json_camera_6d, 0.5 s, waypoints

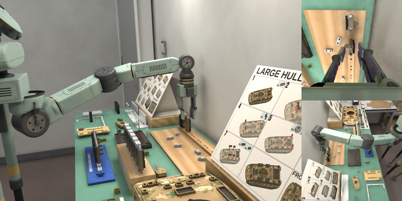R 172 68 1340, 6 97 22, 97 -11 23, 36. Base. Camera 1275, -6 -97 -22
{"arm": {"position": [0.172, 0.068, 1.340], "rotation": [-0.247, -0.204, 0.947, 0.968, -0.108, 0.229], "gripper": 0.036}, "base": [0.000, 0.000, 0.000]}

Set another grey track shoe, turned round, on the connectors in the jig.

{"arm": {"position": [0.173, 0.084, 1.344], "rotation": [-0.247, -0.203, 0.948, 0.967, -0.107, 0.229], "gripper": 0.036}, "base": [0.000, 0.000, 0.000]}
